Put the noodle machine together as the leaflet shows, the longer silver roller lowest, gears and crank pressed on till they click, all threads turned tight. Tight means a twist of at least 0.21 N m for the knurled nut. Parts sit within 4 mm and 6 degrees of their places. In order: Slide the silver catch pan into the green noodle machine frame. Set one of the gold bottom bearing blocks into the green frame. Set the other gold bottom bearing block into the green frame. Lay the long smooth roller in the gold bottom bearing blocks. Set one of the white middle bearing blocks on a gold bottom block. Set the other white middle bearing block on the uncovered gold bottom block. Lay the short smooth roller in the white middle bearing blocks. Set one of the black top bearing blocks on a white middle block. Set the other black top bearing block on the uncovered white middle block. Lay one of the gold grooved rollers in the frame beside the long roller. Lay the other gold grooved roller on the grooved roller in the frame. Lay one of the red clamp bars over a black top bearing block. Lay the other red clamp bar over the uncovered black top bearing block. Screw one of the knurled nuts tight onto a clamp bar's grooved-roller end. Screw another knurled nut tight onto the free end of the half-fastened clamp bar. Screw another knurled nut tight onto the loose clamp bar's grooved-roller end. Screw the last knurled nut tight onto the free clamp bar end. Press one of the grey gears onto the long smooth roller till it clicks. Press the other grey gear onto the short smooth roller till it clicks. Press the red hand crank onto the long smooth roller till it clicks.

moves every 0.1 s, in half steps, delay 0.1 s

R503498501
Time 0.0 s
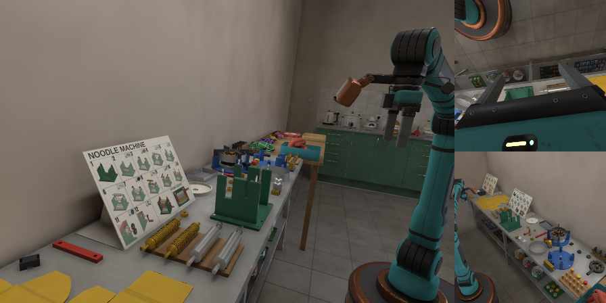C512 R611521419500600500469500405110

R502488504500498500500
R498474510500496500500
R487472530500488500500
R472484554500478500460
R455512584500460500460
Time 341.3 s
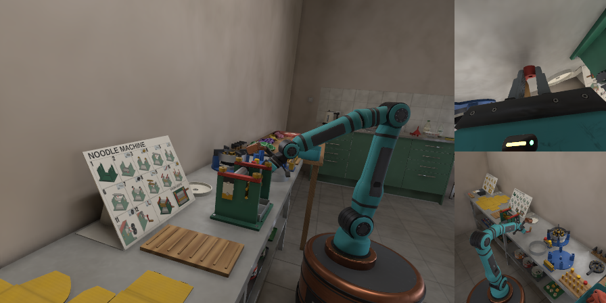C512 R544600561440580493469468410022

R488438468404578469500
R479446459402576468500
R471458450398572465500
R464468440396570464500
R460476432396564464500
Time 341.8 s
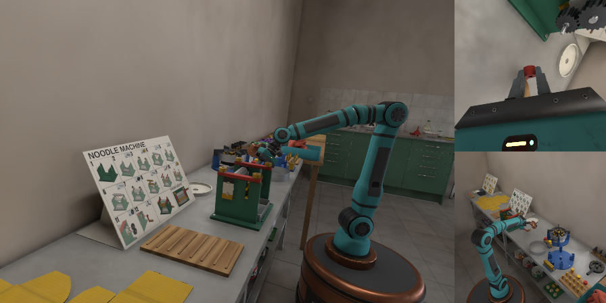C512 R540590552449579465423440477022

R461480428401558466500
R467484436420544473500
R474488448441530481500
R486494465465516490500
R494496476482508495500
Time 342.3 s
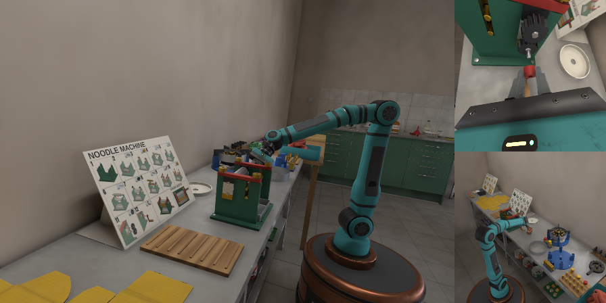C512 R533587539449563442414459531022

R499498487
R499498494
hold
hold
hold
R500496496
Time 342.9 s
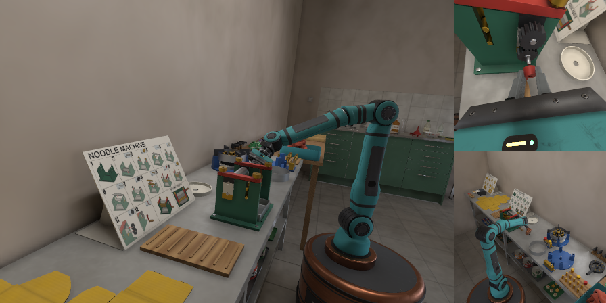C512 R532588538448562440414461534022

R498496490
R496498486
R495498485
R495498485
R496496486
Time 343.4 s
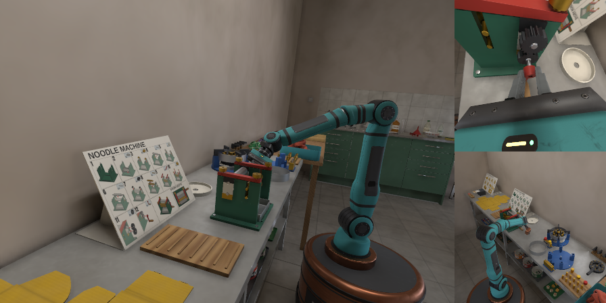C512 R531588535448562441414461534022

R498496490
hold
hold
hold
R499496494
R499496487
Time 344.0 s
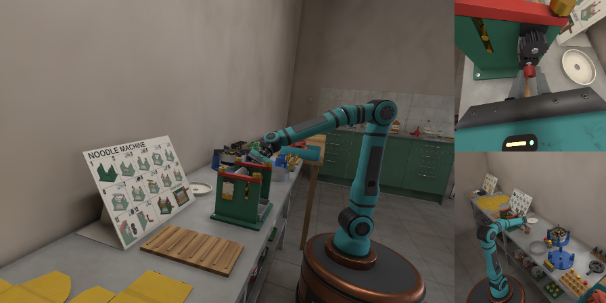C512 R530587534448562440414461534022

R495498485
R495498485
R496500486
R496500486
hold
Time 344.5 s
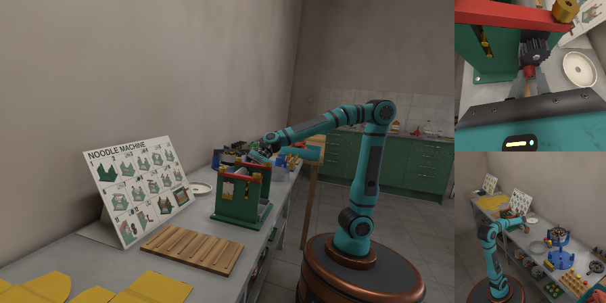C512 R529588531448562441414461534022

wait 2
R500500500
R502498505
R507498510
R508496514
R508496514
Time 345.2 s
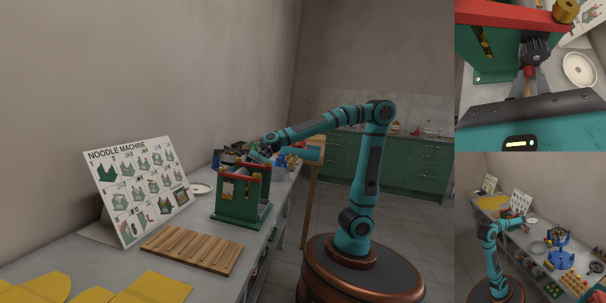C512 R530588531448562441414461534022

hold
hold
R503496501
R501496497
R500496496
R501498497500500500512
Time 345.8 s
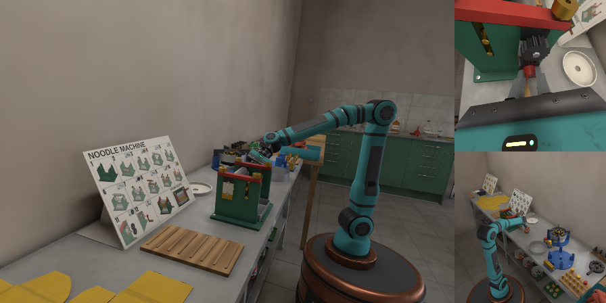C512 R530588532448562440414461534022

hold
R502498499
hold
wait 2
R507496516
R516496535
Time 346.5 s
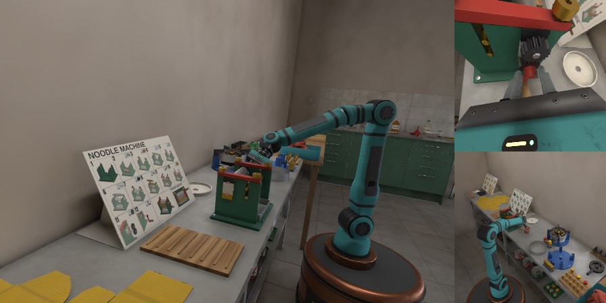C512 R530588532448562440414461534034

R521486552
R527472560
R525448559
R524428553500500500536
R519426542
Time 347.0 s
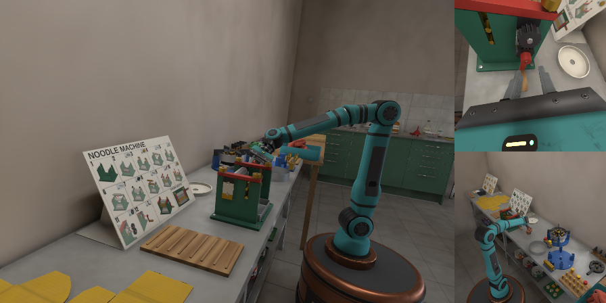C512 R534581543448561440414461534037

R514440531
R509462520
R506476513
R505486506
hold
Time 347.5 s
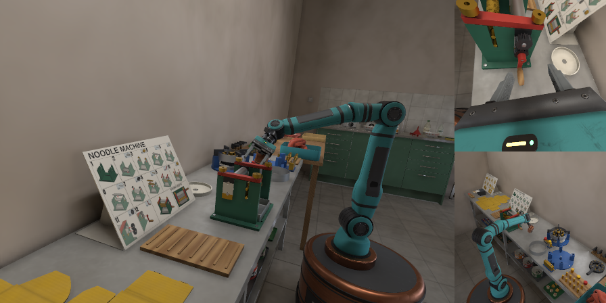C512 R536573548448562440414461534070

R503496501
hold
hold
hold
hold
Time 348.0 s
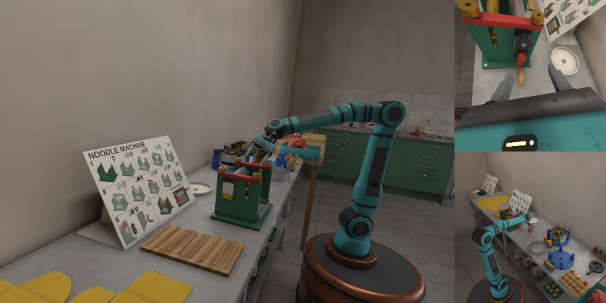C512 R536572548448562440414461534070

hold
hold
hold
hold
hold
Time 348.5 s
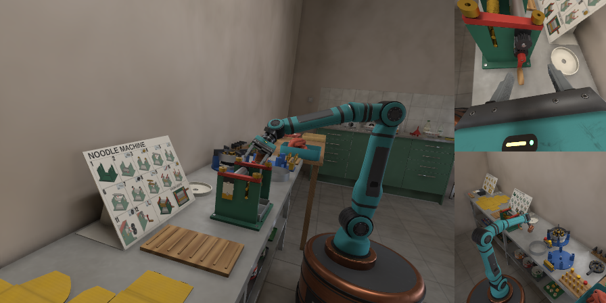C512 R536572548448562440414461534070

done
